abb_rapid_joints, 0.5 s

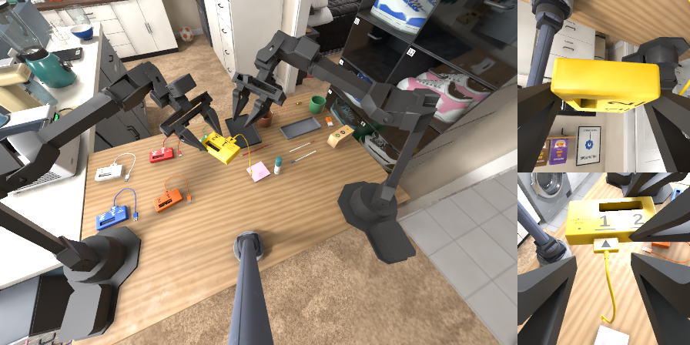R joints 44 18 63 54 94 101, 269 -41 325, -54 60 -59, 76 65 -3, 39. L joints 46 15 72 -127 -92 90, 241 45 294, -59 -54 -60, 67 -74 2, 54. Camera -93 -13 653, 51 -10 -86, -20 -98 0
T_ROB_R: MoveAbsJ [44.0,17.7,62.7,53.8,94.3,101.1], vmax, fine, tool0;
T_ROB_R: g_MoveTo 39.0;
T_ROB_L: MoveAbsJ [46.3,15.0,72.4,-127.0,-92.4,90.3], vmax, fine, tool0;
T_ROB_L: g_MoveTo 54.5;

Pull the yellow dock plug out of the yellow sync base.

T_ROB_R: MoveAbsJ [45.2,18.0,62.8,53.0,92.6,101.0], vmax, fine, tool0;
T_ROB_L: g_MoveTo 44.5;
